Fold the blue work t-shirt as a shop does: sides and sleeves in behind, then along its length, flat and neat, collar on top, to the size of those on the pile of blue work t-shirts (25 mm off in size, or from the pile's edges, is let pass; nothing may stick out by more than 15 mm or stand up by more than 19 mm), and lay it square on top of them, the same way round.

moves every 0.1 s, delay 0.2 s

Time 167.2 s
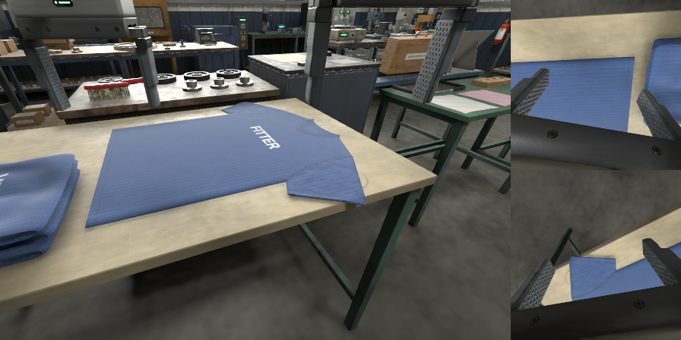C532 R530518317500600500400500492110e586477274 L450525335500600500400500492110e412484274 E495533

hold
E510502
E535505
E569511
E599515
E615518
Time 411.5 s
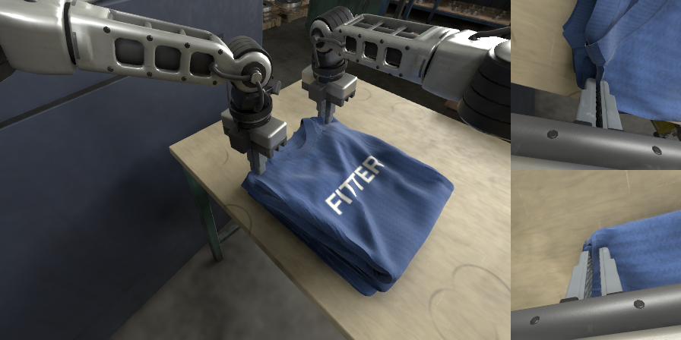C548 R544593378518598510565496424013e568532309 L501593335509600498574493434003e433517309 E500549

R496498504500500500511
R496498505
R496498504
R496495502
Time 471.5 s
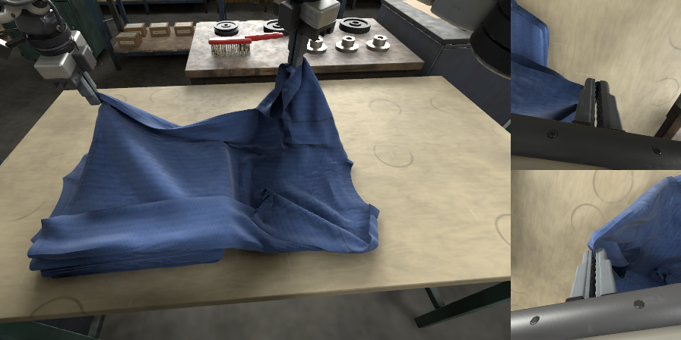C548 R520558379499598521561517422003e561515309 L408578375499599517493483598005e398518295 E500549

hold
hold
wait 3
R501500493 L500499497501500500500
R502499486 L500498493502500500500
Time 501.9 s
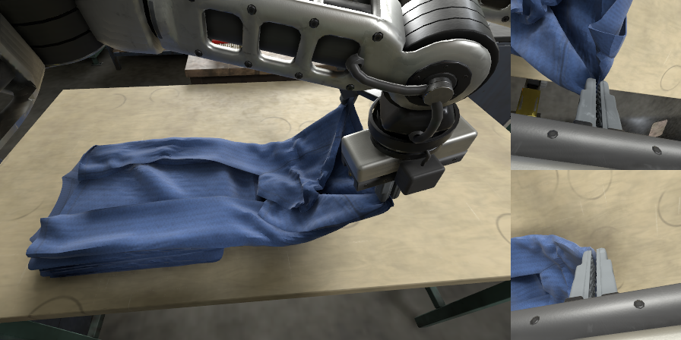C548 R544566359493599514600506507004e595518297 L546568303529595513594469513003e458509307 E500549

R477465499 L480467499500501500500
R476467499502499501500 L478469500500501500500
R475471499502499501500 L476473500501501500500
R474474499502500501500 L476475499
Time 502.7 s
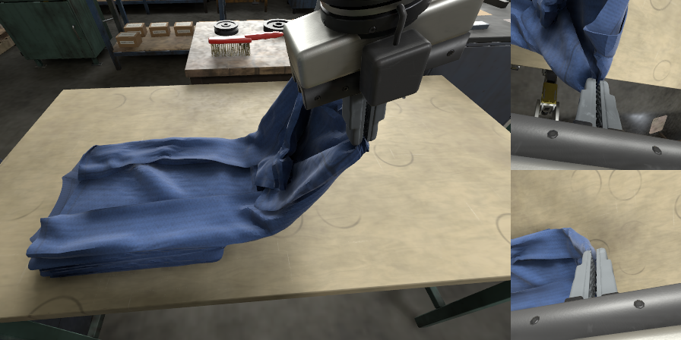C548 R524537358491598519599508508004e580504301 L526541303530595514594469511003e439497304 E500549

R468484498502500501500 L469485499
R468487498502499501500 L469488499
R469492498 L471492499501500500500
R470496498502500500500 L472496499
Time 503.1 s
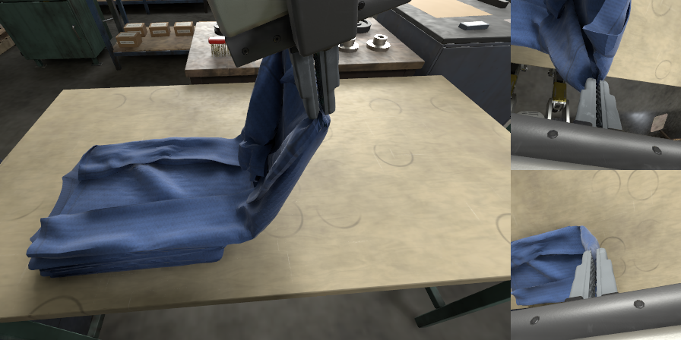C548 R510528357490597522599509509004e569499303 L513532302530594515594469509003e426495301 E500549

R471498499 L473498499
R473500499 L474500499
R474501498500500501500 L476502499
R475501498 L477502499
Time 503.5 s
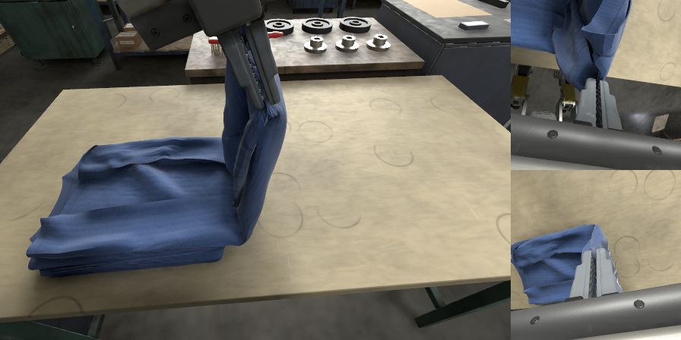C548 R496526357489597524599509509004e557497303 L500530302530594516594468509003e414497297 E500549

R477502498 L479502499
R478503498 L480503499
R480503499 L482503499
R484503499 L484503499
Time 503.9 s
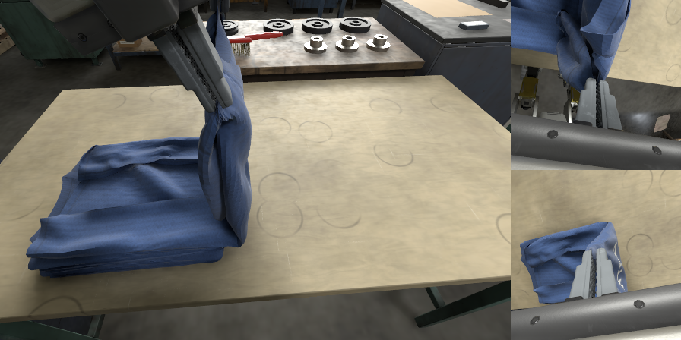C548 R485527356489597524599509509004e547497303 L490531301530594516594468509003e405501294 E500549

R491502499 L491502499
hold
R500500500
hold
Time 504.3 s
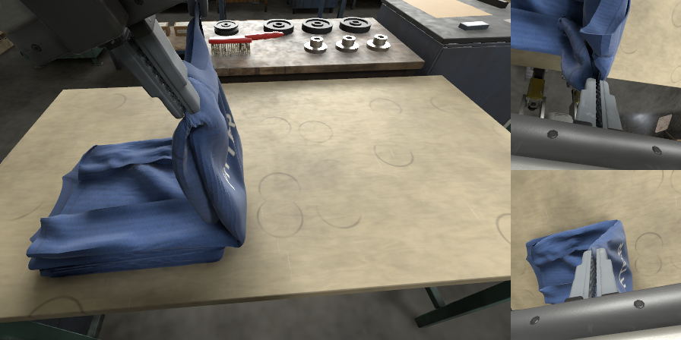C548 R478528355489597524599509509004e540498302 L484532301530594515594468509003e399503290 E500549

hold
hold
hold
hold
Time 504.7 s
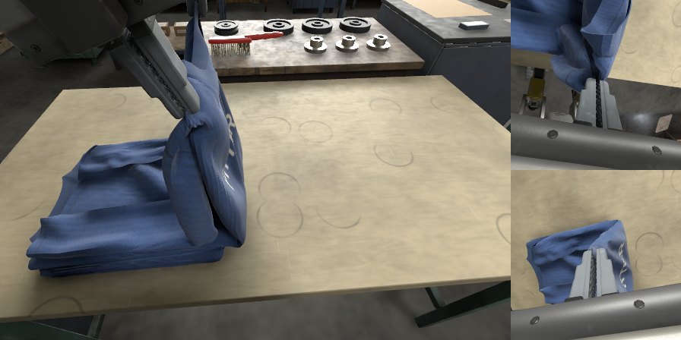C548 R478528355489596524599509509004e540498302 L484532301530594515594468509003e399503290 E500549

hold
hold
hold
R499499500500500499500 L498500502501500500500
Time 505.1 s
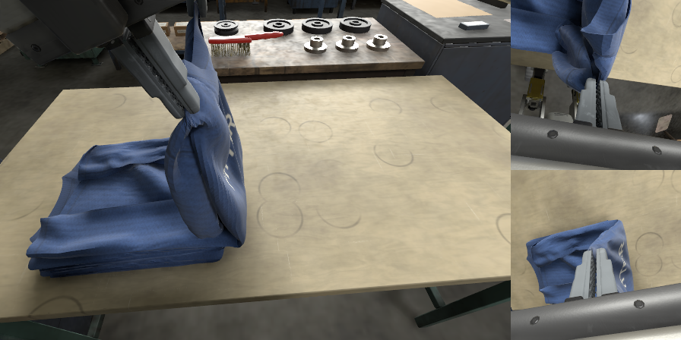C548 R478528355489596524599509509004e540498302 L484532301530594515594468509003e399503290 E500549

R497498499 L497499505502499500500
R495498498500500498500 L495498507503499499500
R495498498500500498500 L495497508504499499500
R495498498500500498500 L494497509505498499500e493498494
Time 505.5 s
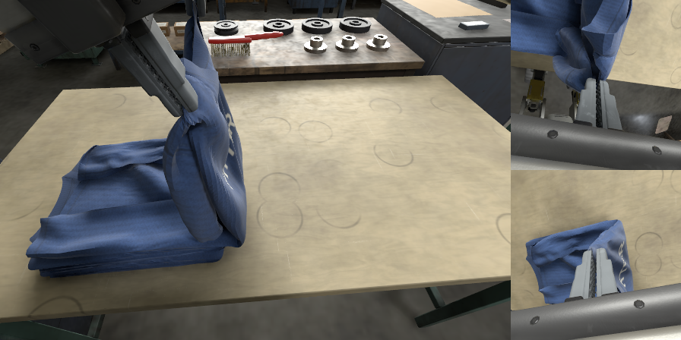C548 R478527355490597524599508509004e538497302 L483532302530594517594468509003e398503290 E500549

R494498498500500498500 L494497510505498499500
R494498498500500498500 L493497510505498499500
R494498498500500498500 L493497509505498499500
R494497498500500498500 L494497509505499499500
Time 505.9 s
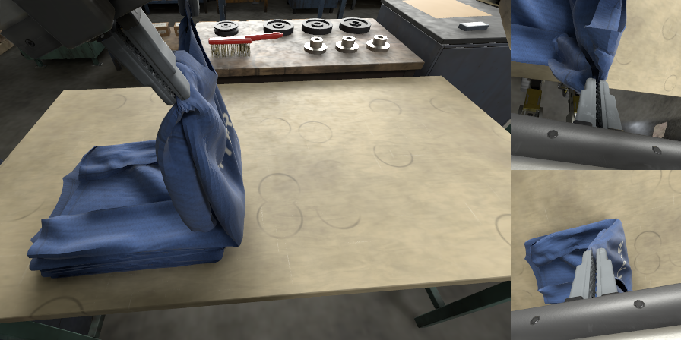C548 R475527354493597524599505509004e534497300 L481531306531592524594466509003e395504288 E500549

R495498498501500498500 L495497508505499499500
R496498498501500498500 L496498507504499499500
R497498499 L497498506503499499500
R498499500500500499500
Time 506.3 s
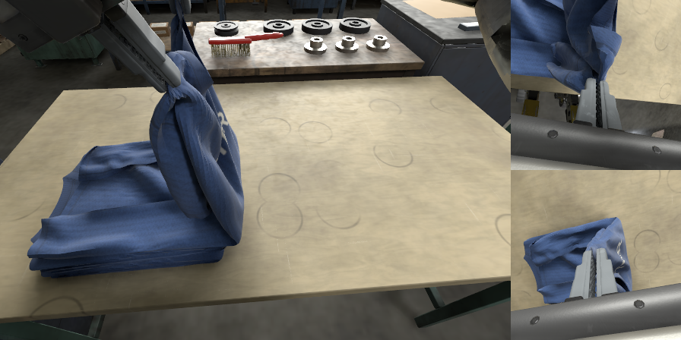C548 R473526353496597524600502509004e529497298 L478530310532589532593464509003e393505286 E500549

hold
hold
hold
hold
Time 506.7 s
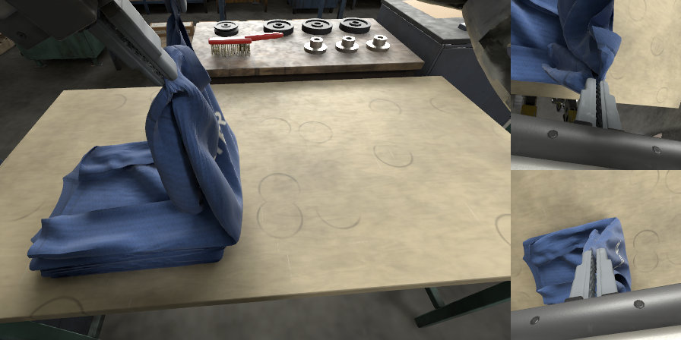C548 R472526353497597524600500509004e526497297 L477529312533588534592463508003e392506285 E500549

hold
hold
hold
hold
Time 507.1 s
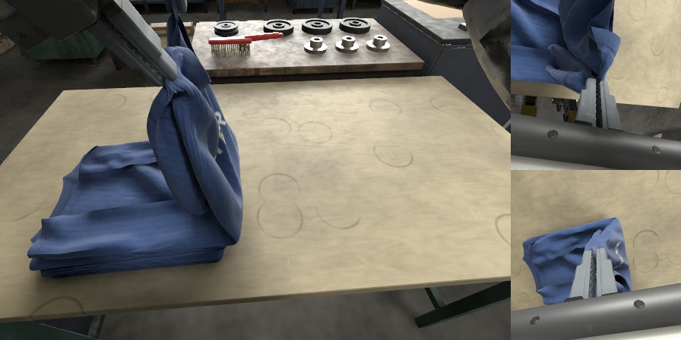C548 R472526353497597524600500509004e526497297 L477529312533588534592463509003e392506285 E500549

hold
hold
hold
hold
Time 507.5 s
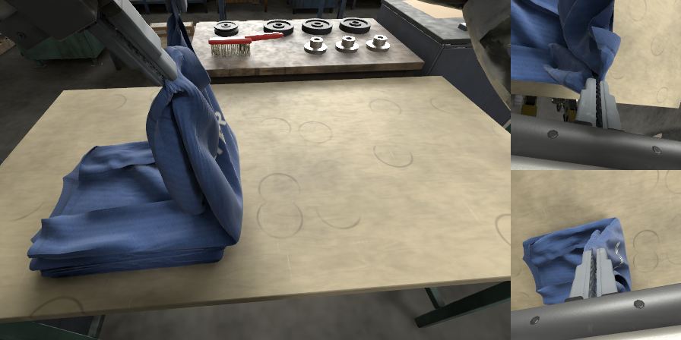C548 R472526353497597524600500509004e526497297 L477529312533588534592463509003e392506285 E500549

hold
hold
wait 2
R499502498 L498502499
R497505496 L497505498
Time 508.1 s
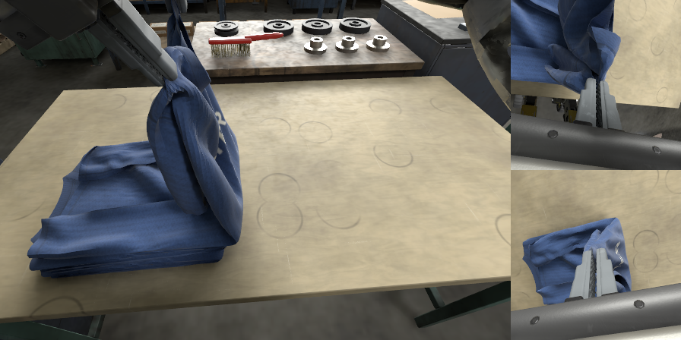C548 R472526353497597524600500509004e526497297 L477529312533588534592463509003e392506285 E500549

R496507495 L496507497
R495508495 L495508496501499500500
R495508495501500500500 L495509496
R495508495 L495509496
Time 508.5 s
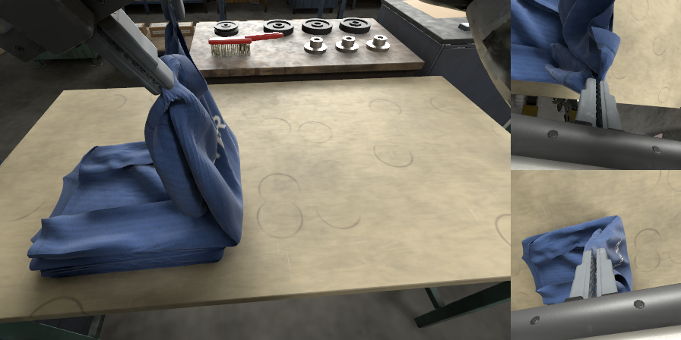C548 R471528352498597524600500509004e527497298 L476532311533588534592463509003e390507284 E500549

R496507496 L496507496
R497506496 L497505497
L498503498
hold
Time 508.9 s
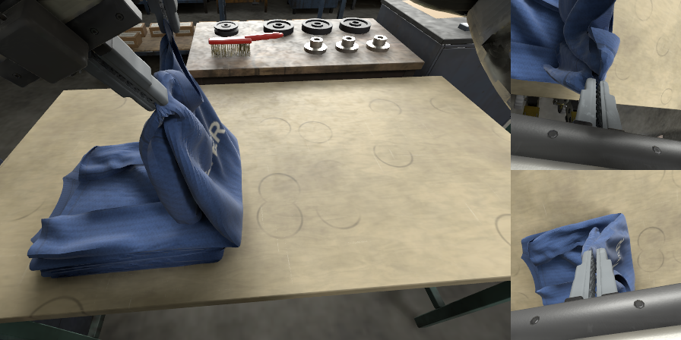C548 R469532350498597525600500509004e529498299 L474535309532588535592462509003e388509282 E500549

hold
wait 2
R500500500 L501500501
B500500501
R501500501 B500500503
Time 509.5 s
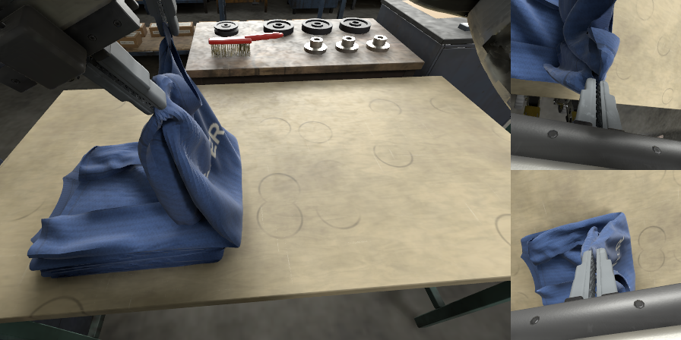C548 R468532349498597525600500509004e529498299 L473536309532588535592462509003e387509281 E500549

R502500501 L501500500501501500500 B500500504
R502500500 B500500505
R503500500501501500500 L502500500 B500500506
R504500501 L503499501500501500500 B500500507
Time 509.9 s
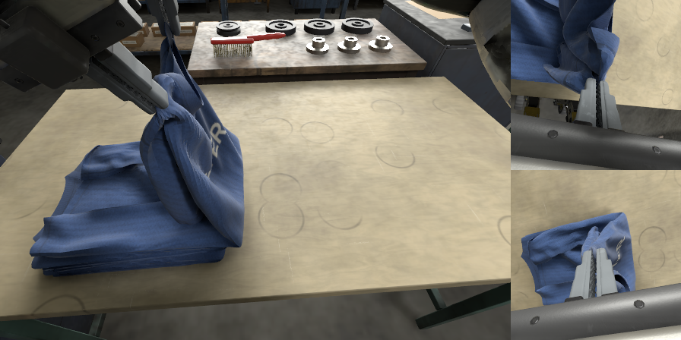C548 R469532349498597525600500509004e530498299 L474536309533588536592462508003e388509282 E500549

R506499502500501500500 L504499501 B500500508
R506500501 L504500501500501500500 B500500509
R507500501500502500500 L505500502500502500500 B500500509
R508500502 L505500502500502500500 B500500510
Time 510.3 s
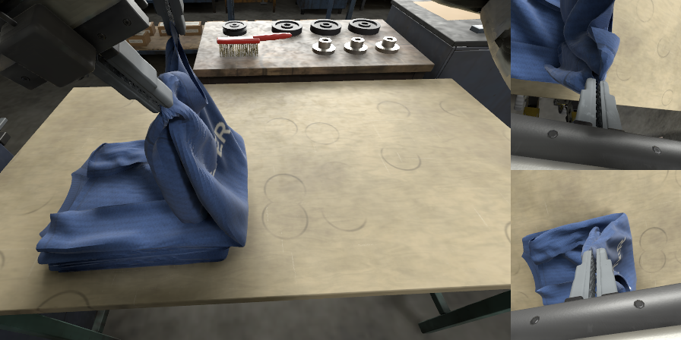C548 R471532350498597526600500507004e532498300 L475536309533588535592462507003e389509283 E500549

R509500502500502500500 L506500501500502500500 B500500512
R509500501500502500500 L506500501500502500500 B500500513
R509500502500502500500 L506500502500502500500 B500500514
R511500502500503500500 L508500502500502500500 B500500515
